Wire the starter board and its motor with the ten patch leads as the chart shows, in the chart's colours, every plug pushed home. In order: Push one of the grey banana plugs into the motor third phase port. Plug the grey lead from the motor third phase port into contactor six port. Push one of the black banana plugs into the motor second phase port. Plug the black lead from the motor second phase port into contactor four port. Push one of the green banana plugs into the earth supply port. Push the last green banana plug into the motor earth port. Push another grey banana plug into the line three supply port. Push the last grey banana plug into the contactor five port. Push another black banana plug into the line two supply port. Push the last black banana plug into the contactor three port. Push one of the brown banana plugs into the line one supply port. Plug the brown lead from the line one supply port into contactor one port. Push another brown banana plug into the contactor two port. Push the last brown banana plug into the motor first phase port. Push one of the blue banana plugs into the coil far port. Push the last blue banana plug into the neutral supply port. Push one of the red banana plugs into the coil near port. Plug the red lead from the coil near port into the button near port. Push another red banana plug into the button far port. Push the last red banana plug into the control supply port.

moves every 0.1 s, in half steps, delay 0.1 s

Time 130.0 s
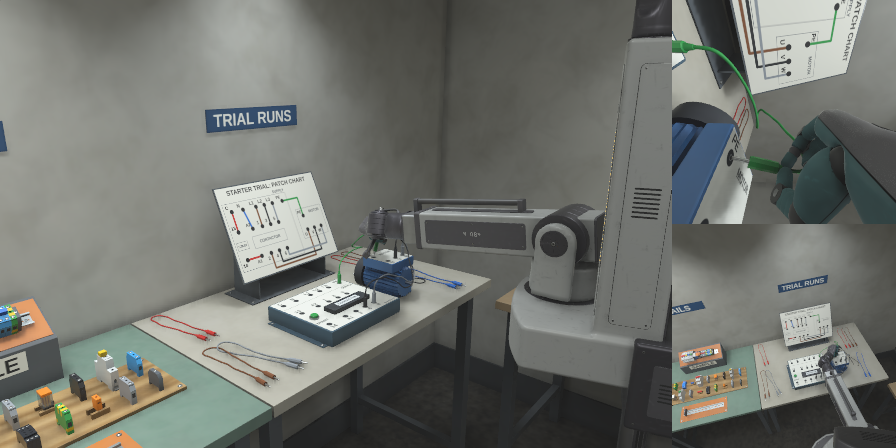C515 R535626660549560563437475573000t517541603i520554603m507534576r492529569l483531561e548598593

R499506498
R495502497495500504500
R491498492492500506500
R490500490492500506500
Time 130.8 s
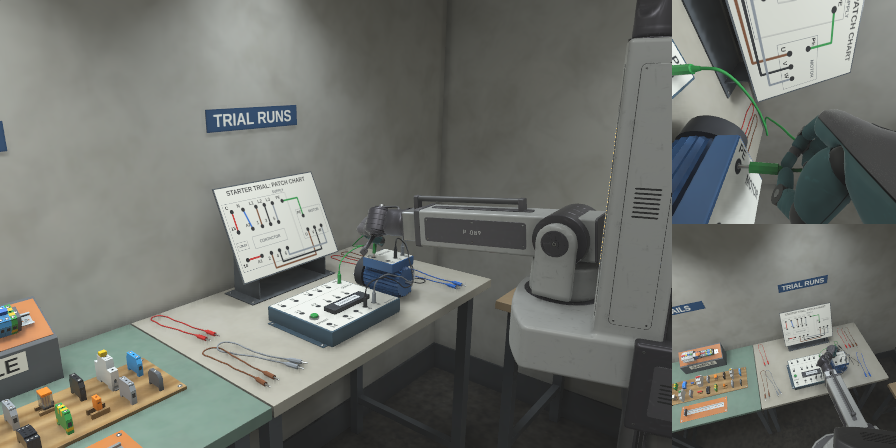C515 R532627657545568558438477575000t516541603i520554603m507534576r492529569l483531561e548595592

R499510506t502504498m500499496r500500496
R502512509t502505498i501494496m500500496r500500496l501500498
Rr500500496
R498510501m500500498l500500499
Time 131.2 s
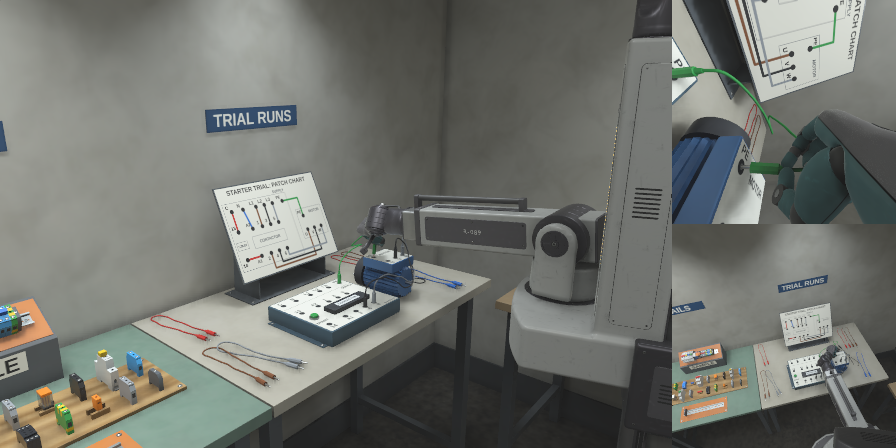C515 R532628657545569557438478576000t516542602i520553602m507533572r492529566l483531558e548595593

R496506498
R496502498m500500499
Rl501500500
hold
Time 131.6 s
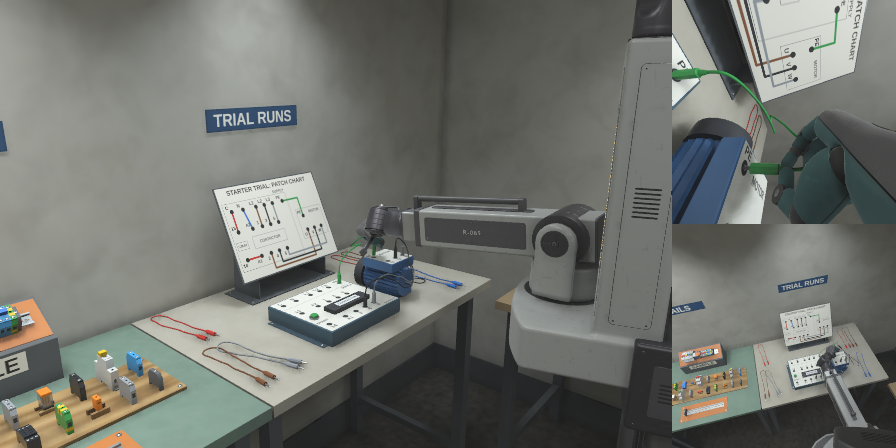C515 R532628657545569557439478576000t516542602i520553602m507533571r492529564l483531557e548595592

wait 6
R498502501
hold
R502502509
R504502515
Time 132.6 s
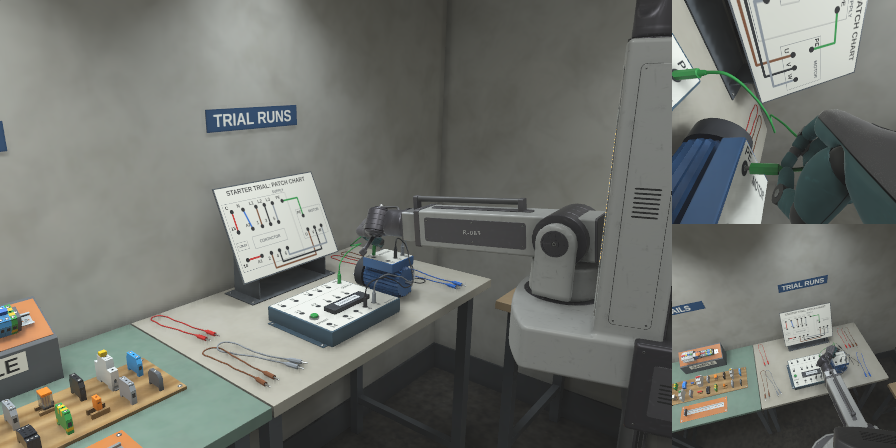C515 R532629657545569557438478576000t516542602i520553602m507533570r492529564l483531557e548596592

R505502516
R506504513
R502504506
R496502498
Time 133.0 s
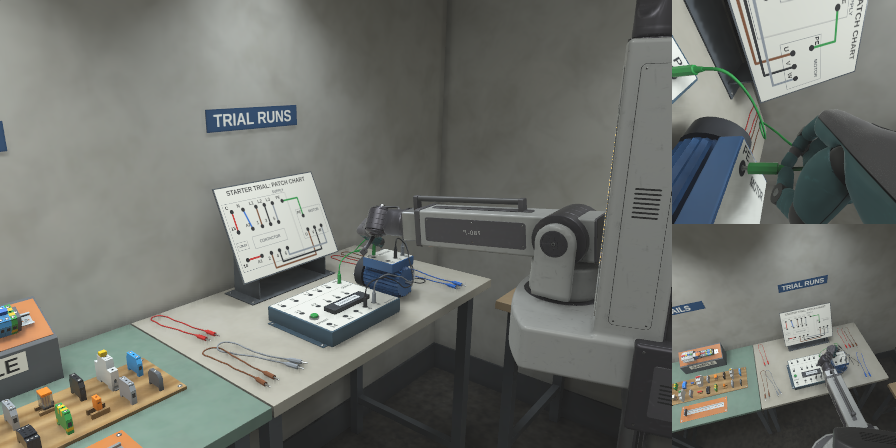C515 R532629658545569557438478575000t517541601i520552601m507533570r492529564l483531557e548596594

R496502498
hold
hold
hold
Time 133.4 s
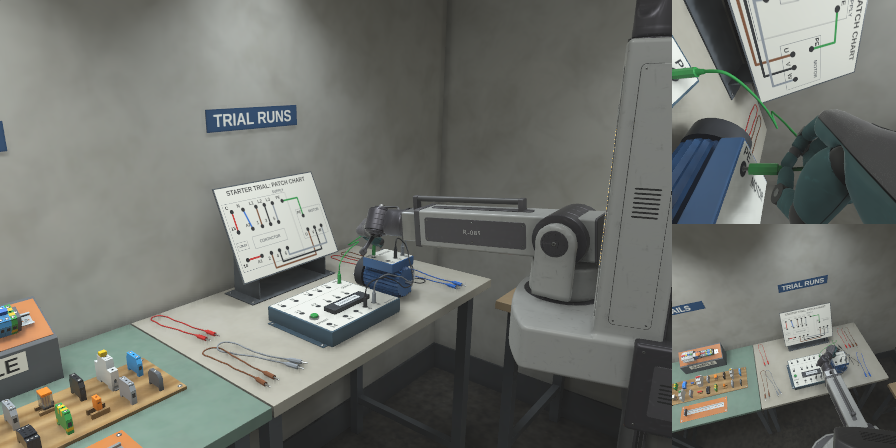C515 R532628657545569557438478576000t517542602i520553602m507533570r492529564l483531557e548596593

hold
hold
hold
hold
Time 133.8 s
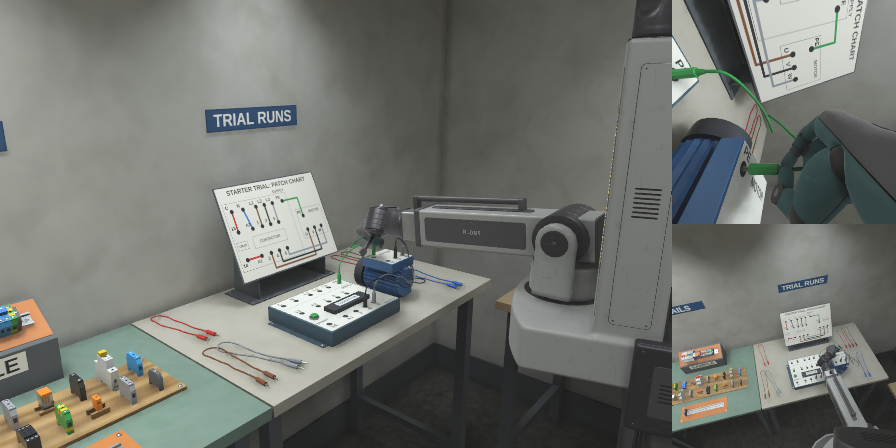C515 R532628657545569557438478576000t517542602i520553602m507533570r492529564l483531557e548596593

hold
hold
hold
hold
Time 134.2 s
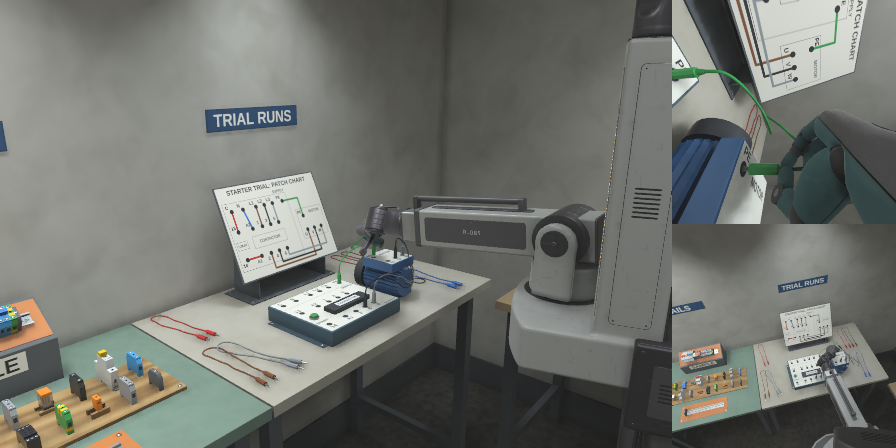C515 R532628657545569557438478576000t517542602i520553602m507533570r492529564l483531557e548596593

hold
hold
hold
hold
hold
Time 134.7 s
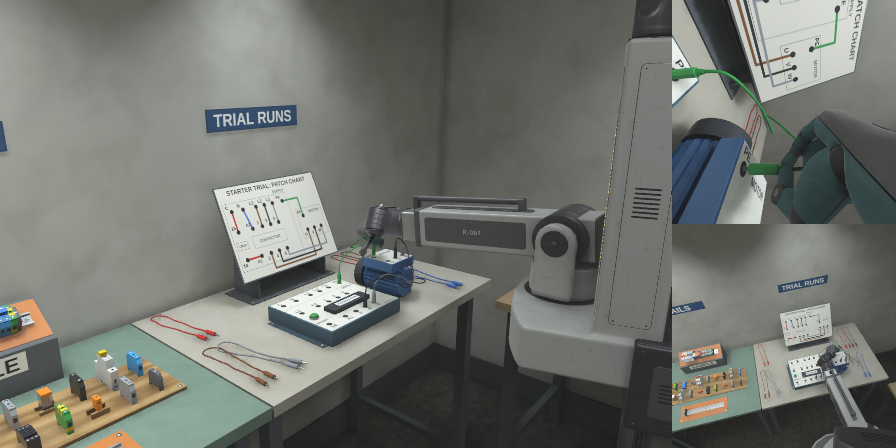C515 R532628657545569557438478576000t517541602i520553602m507533570r492529564l483531557e548596593

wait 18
R498508504t502507498i502494496
R497514503t502512494i502489492m500500501l501500502
R498518501t503514492i503487490l501500501
R500522503
R498522504m500500499
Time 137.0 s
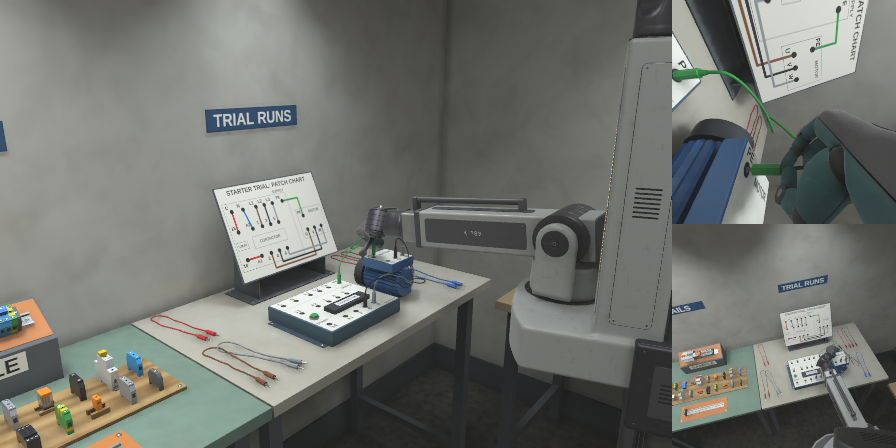C515 R532629657545569557438478576000t514544600i520553602m507533571r492529564l483531557e547596593

R498524501
R500524503
hold
hold
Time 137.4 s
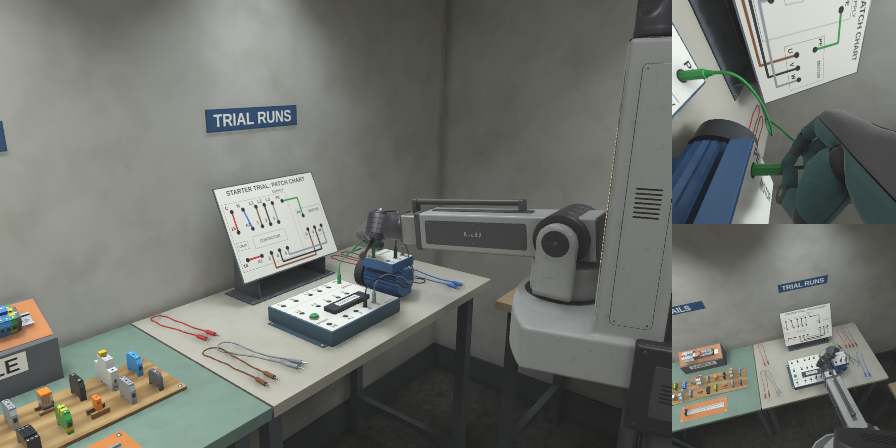C515 R531631657544569557438477575000t514544600i520553602m507533570r492529564l483531557e547598593

hold
R500502503t506510496i503488492m500500501r499500500l500500501
R498494501t505502500i501496497m500501507r499500503l500501504
R498492501t503493503i499506501m499502512r499501510l500501510
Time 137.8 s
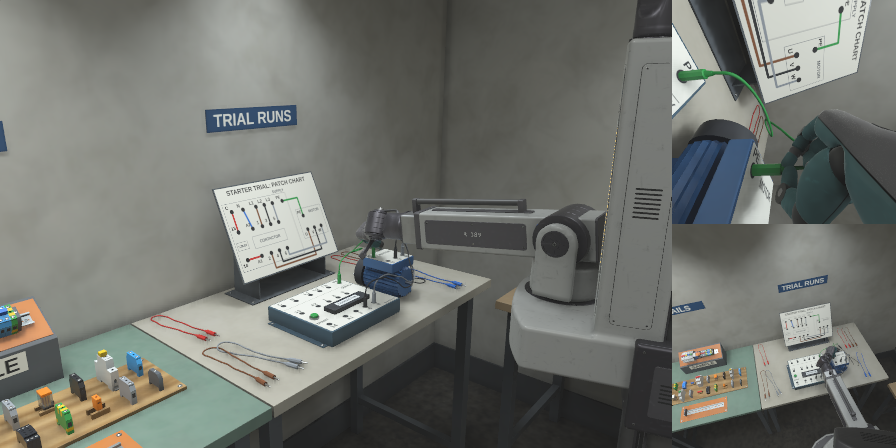C515 R531631657544569557439478576000t514544600i520553602m507533571r492529565l483531557e547598593

R500494500500500500500t502490505i498510502m499503513r500501508l500500508
R498496501t501489505i498511503l500500506
R497496500t502491504m500501506r500501503
R493484495t502494501i500502500m500502504r500501503l500501502
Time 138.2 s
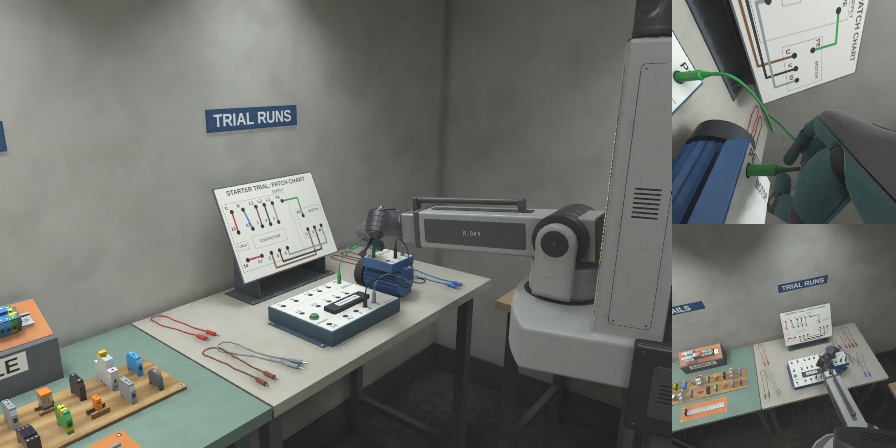C515 R531630657544569557439477576001t517533605i518563604m506535584r492530574l482531566e547596592

R487470487t501500499i500499500m500502504l500501502
R473464470499498498500t499503498m500501501r500501502l500501502
R459468453496494498500t499503499l500501504
R444486434486480499500
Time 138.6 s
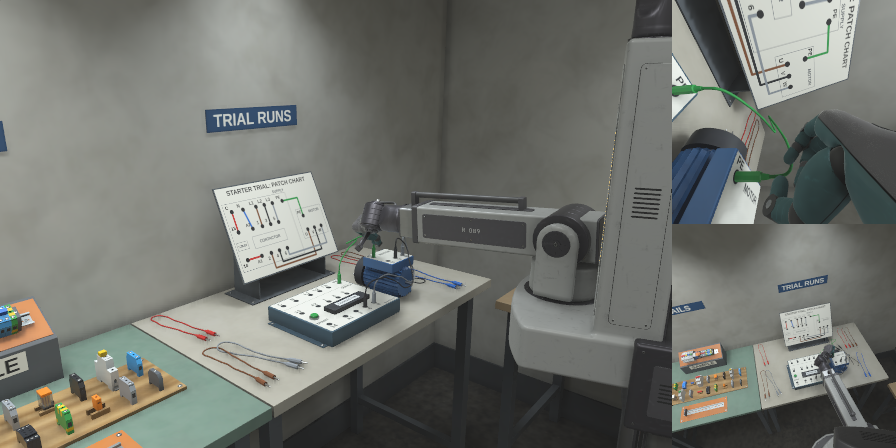C515 R527623652544570557438478575003t518532604i518563605m506537588r492531577l482532568e545592589

R433508420476466496500l500500502
R428520414469454494500
R428528411465446495500
R434532409463444496500
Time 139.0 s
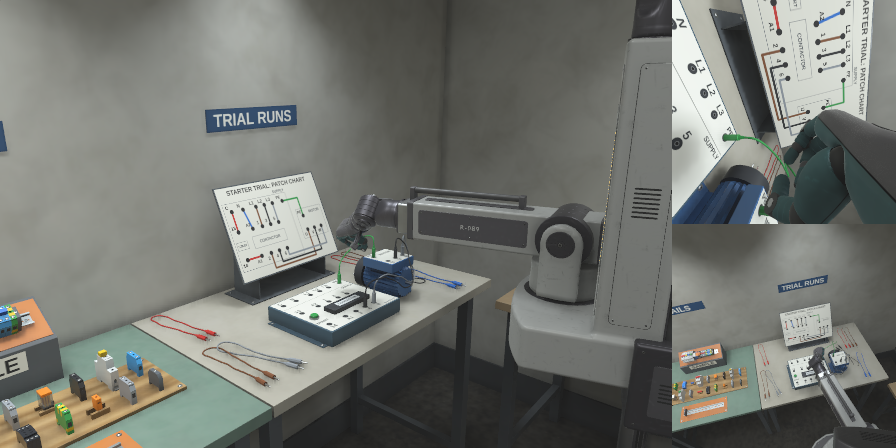C515 R513625634532578554419493558001t517533604i518563605m506537587r492532578l482532570e542587580

R437534407462444495500
R442534406462444495500
R443534404462442495500
R445536403461442493500
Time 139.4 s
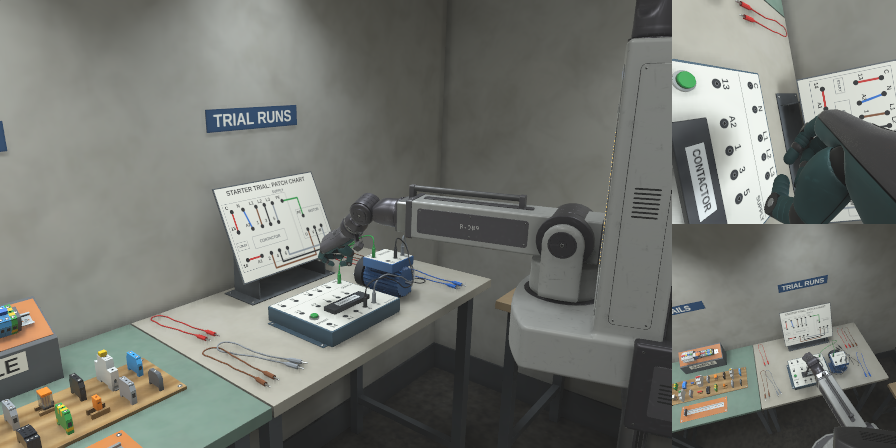C515 R499633613516589542402508520001t517533604i518563605m506537587r492532578l482532570e541585577

R446538405459444494500
R445538406459444494500
R443536407461444496500
R440538407462444495500
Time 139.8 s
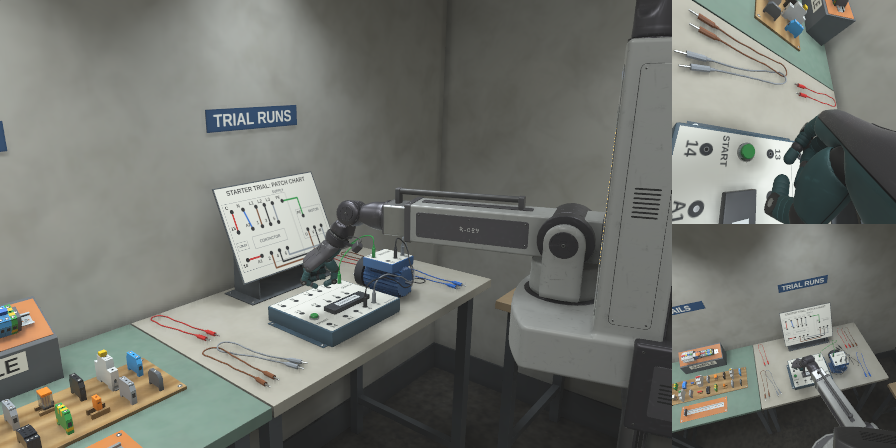C515 R487641591508597522404514476001t517533604i518562605m506537587r492532578l482532570e532587578

R439540408461444493500
R440542413461446493500
R442546418464450493500
R448548429471462495500
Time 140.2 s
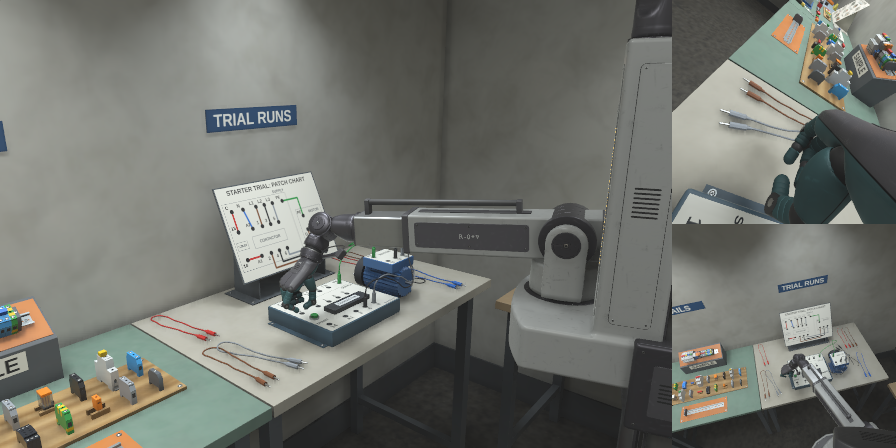C515 R475649571510600499422507437001t517533604i518562605m506537587r492532578l482532570e514595581

R457548440480474498500
R474548459489486499500
R487548477
R494530492
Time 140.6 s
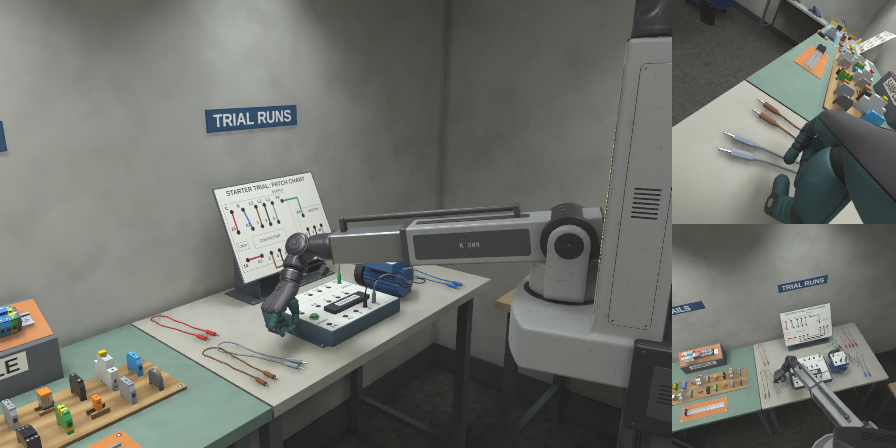C515 R467659559513599489435500424001t517533604i518562605m506537587r492532578l482532570e499606579

R499512498
hold
hold
hold
hold
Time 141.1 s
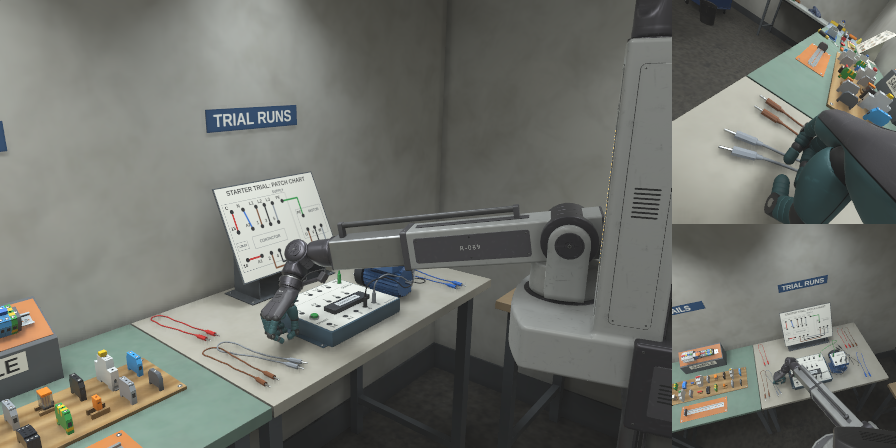C515 R467662558513599489434500425001t517533604i518562605m506537587r492532578l482532570e499610578

R501506492500496500500
R503512482500490500500
R504514479500488500500
R505514481499490498500
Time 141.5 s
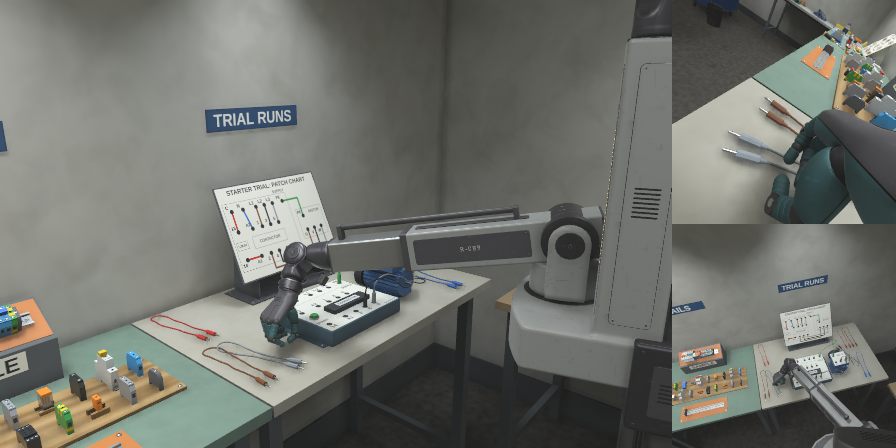C515 R467664555513599489438500422001t517533604i518562605m506537587r492532578l482532570e498611576

R505514481499492498500
R505516481500492500500
R503518485
R501520492
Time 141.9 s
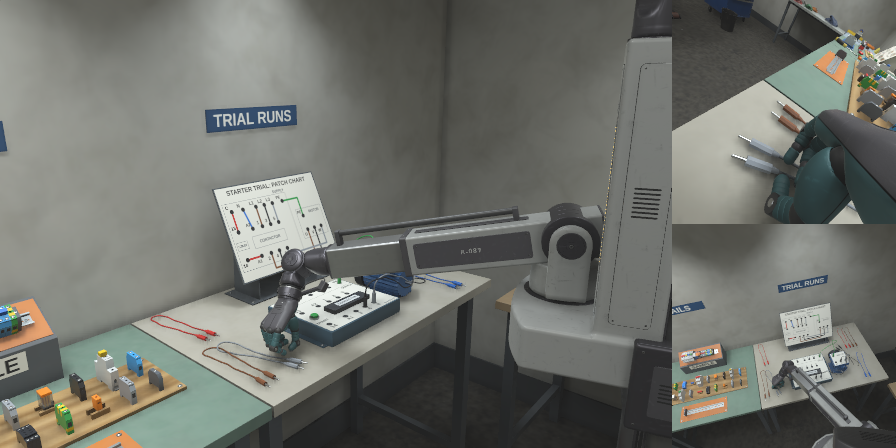C515 R468667551514598490443500418001t517533604i518562605m506537587r492532578l482532570e497614573

R500520497
R500518500
R498514501
R500512503
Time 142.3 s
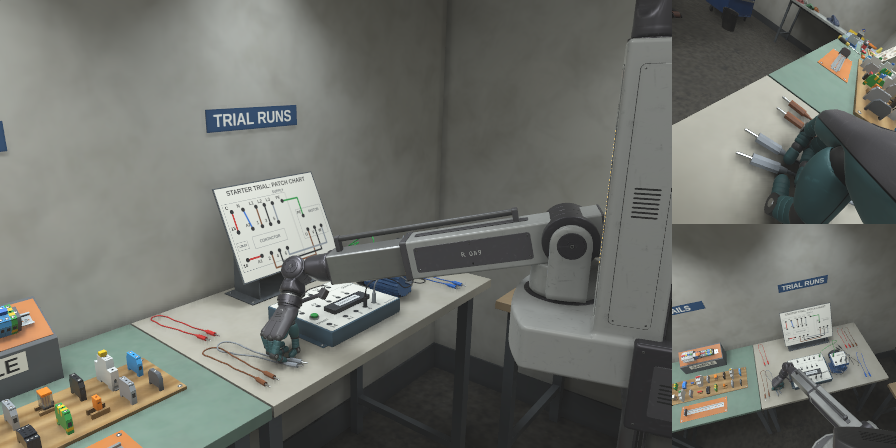C515 R468671550514598490443500418001t517533604i518562605m506537587r492532578l482532570e497617572

R500510503
Rt500503501i500497500
Rt500504501i501496500
hold
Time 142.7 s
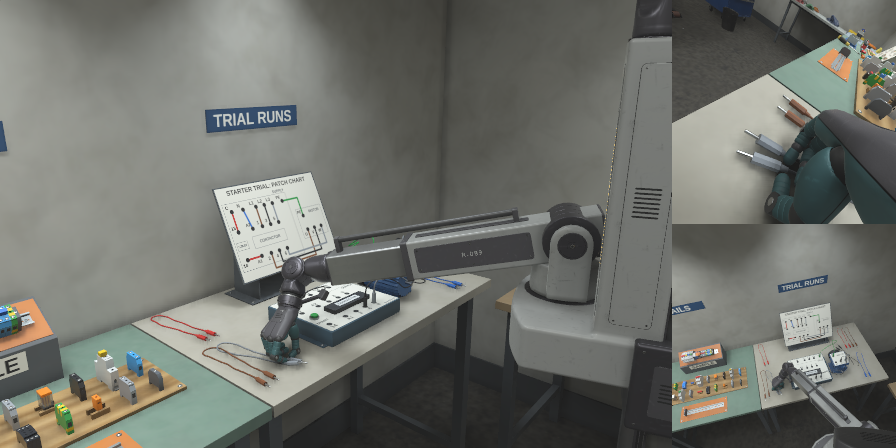C515 R468672550514598490443500418000t518534603i519560604m506537587r492532578l482532570e497618572

Rt500503501i501496500
Ri500496499
Rt500502501i500496499
Rt499502501i500496499
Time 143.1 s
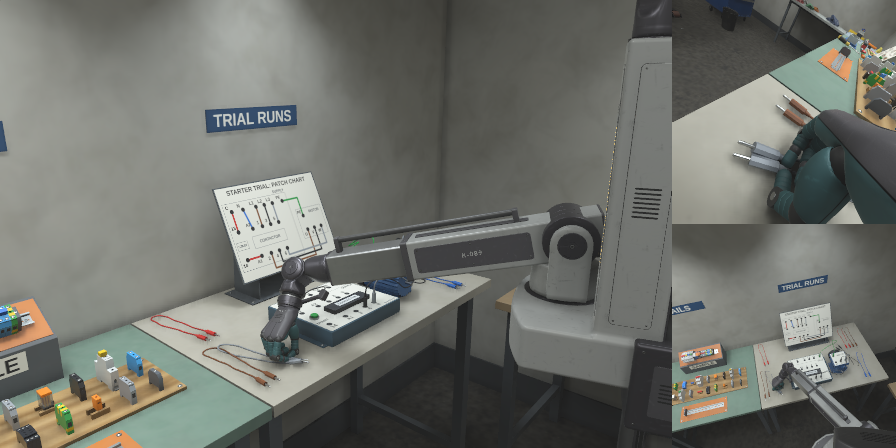C515 R468672550514598490443500418000t518538603i519556603m506537587r492532578l482532570e497618572

Rt500503501
Ri501496499
Rt500503501i500501500
hold
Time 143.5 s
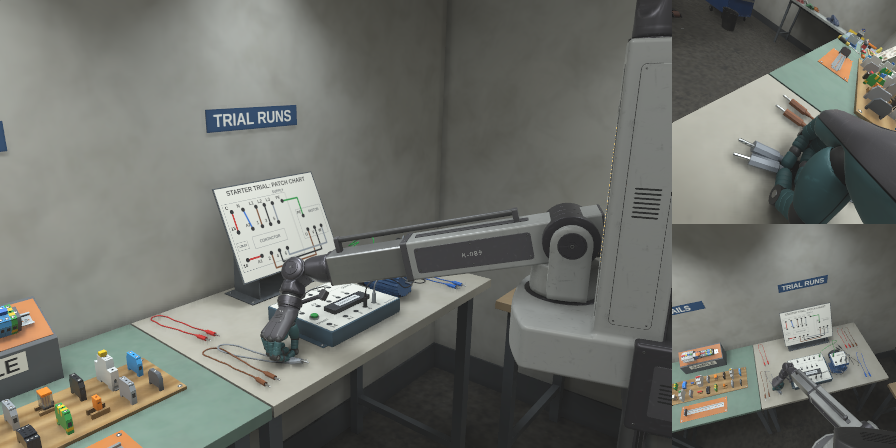C515 R468672550514598490443500418000t518540603i520554603m506537587r492532578l482532570e497618572

hold
Rt500502501
Rt500502501i500500501
hold
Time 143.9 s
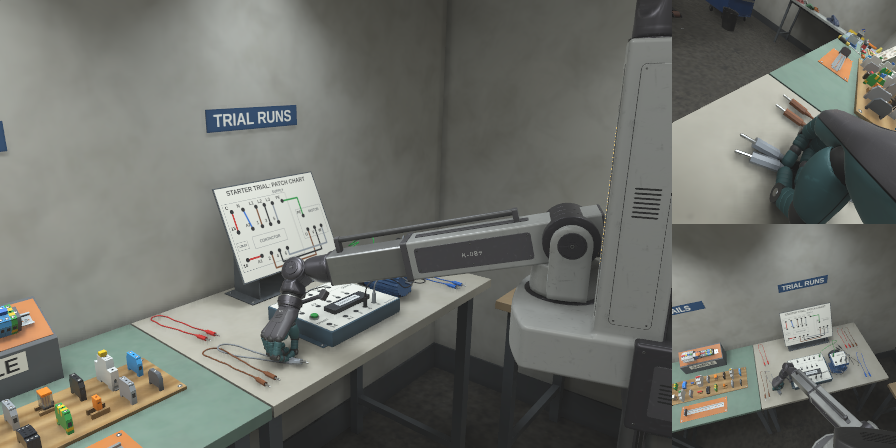C515 R468672550514598490443500418000t518542603i520556603m506537587r492532578l482532570e497618572

hold
Rt500499500i500498499m500499499
Rt500502499i500496498m500498496r500499496l501500498
Rt501504497i501494497l502499496
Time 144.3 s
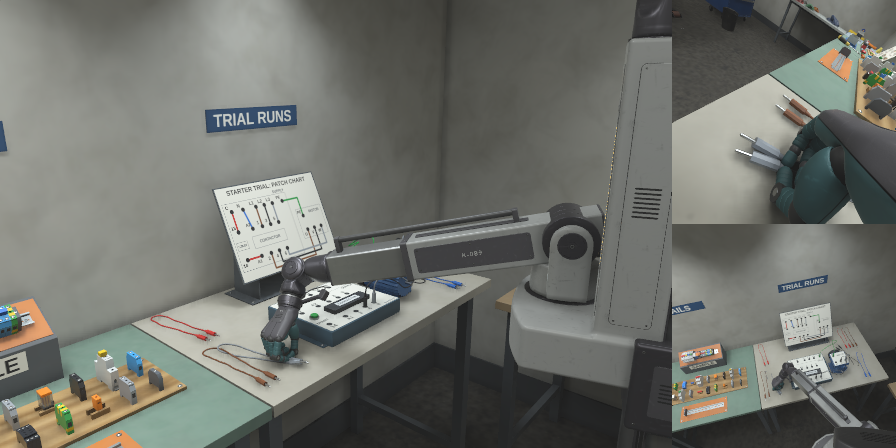C515 R468672550514598490443500418000t518542603i520556603m506537587r492532578l482532570e497618572

Rm500498496r500499496
R498504501m500498496r500499496l502499496
R498498501t500505498m500498496r500499496l501499496
R500488503m500499496r500499496l501499496
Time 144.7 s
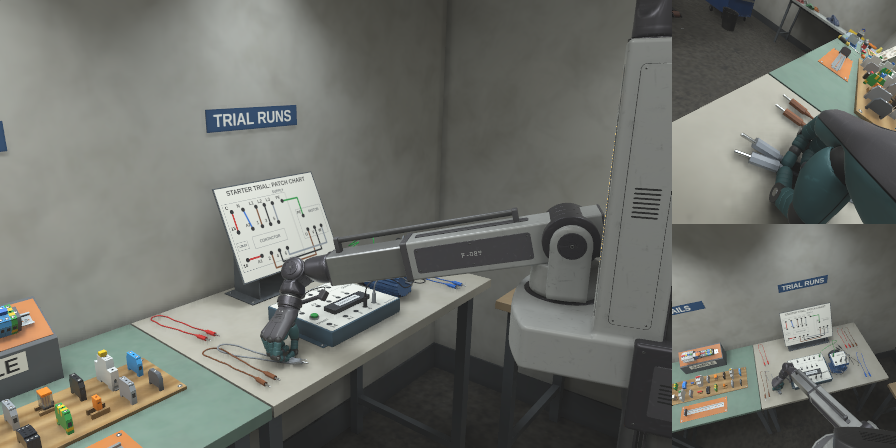C515 R468672550514598490443500418000t518541602i520554602m507534582r492530573l483531565e497618572

R501478502t500504498m500499496r500499496l501499496
R501472502t500502499i500498499m500499496r500499496l501500497
R500472500t500502500m500499496r500499496
R500480503m500500497r499500497l500501500
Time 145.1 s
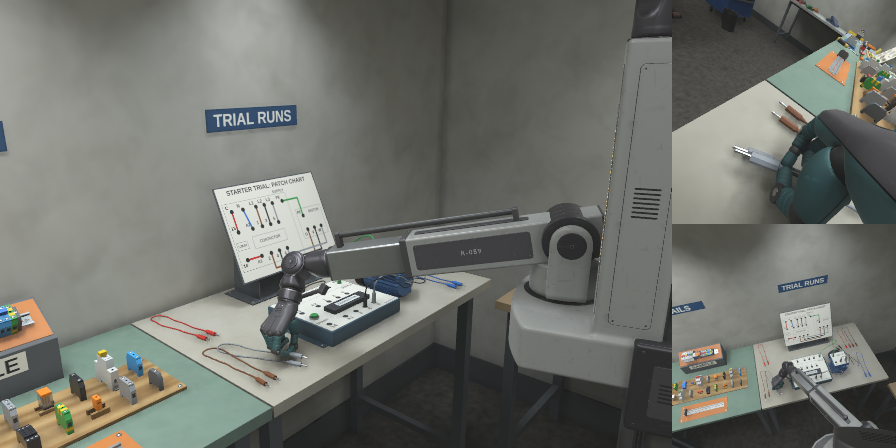C515 R468667550514599490443500418000t518541603i520554603m507532577r492529569l484530560e497615571

R500490503m500501499l500501501
Rt500502499m500501501l500501502
Rr500501500
hold
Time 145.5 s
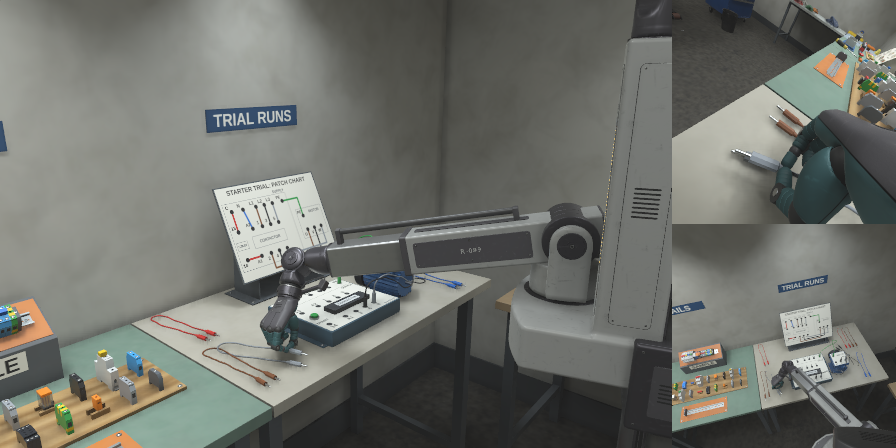C515 R468665550514598490443500418000t518541603i519555603m507533575r492529568l483531560e497612571

hold
R491482502500500503500r500500499l500500502
R483462501502498506500
R475440497503498510500
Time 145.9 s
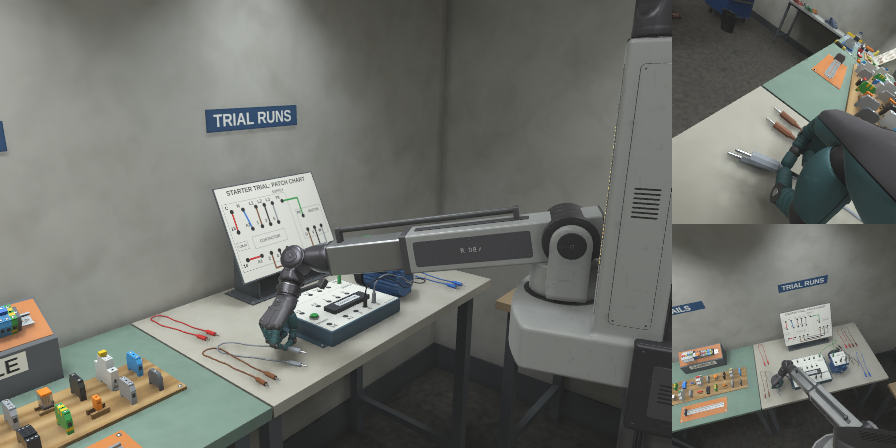C515 R467663550513599490443499418000t518541603i519555603m507533576r492530569l483531561e497611571

R468420498504498515500l501500501
R459396497507498518500
R453378496506496521500
R455372495505496522500r500500498l501500500
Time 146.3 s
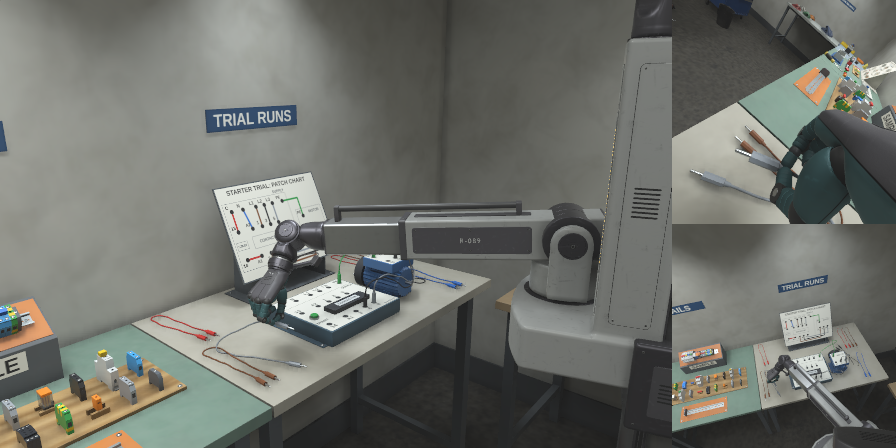C515 R460647549504600494444497417000t518541603i519555603m507533576r492530569l483531562e495596569

R458370498506498523500t501503498i501496497m500500499r500500497l501500499
R462366500506500523500t500504498m500500497r500499496l501500498
R464366500506498523500i501495497m500499496r500499496l501500498
R468364502506498521500t500505497i501495497m500499496r500500496l501500498
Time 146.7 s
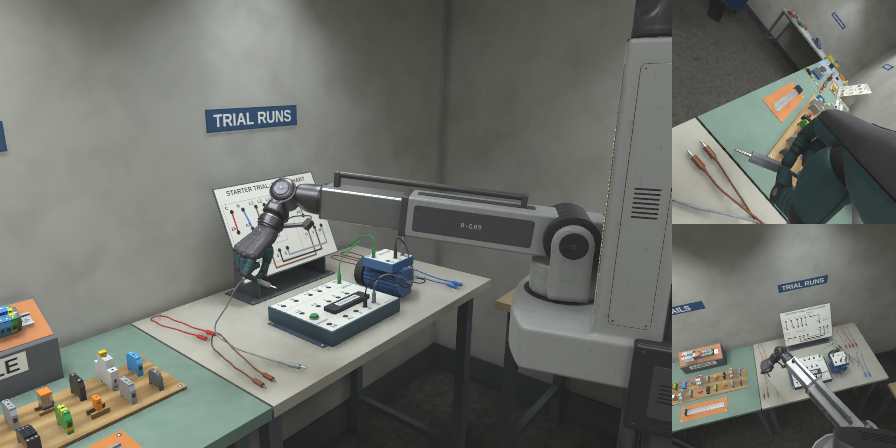C515 R450615548485599500447492415000t518542603i520554603m507533574r492529567l483531560e493573567

R471364503506500521500
R473364501505500522500m500500498r499500497l500501499
R476366502505498522500
R480380504505498519500
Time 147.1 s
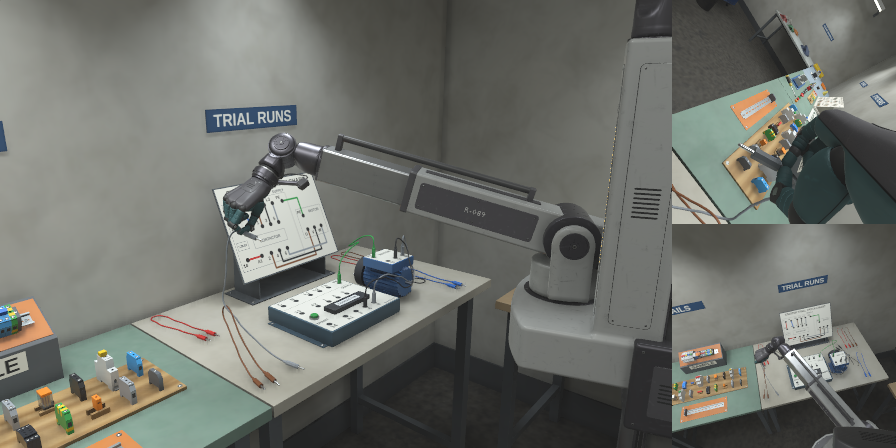C515 R443585548470595504450488415000t518542603i520554603m507532571r492529564l483531557e492550566

R483402504503500516500l501500500
R487428503502500512500
R490448503502500509500
R494472502
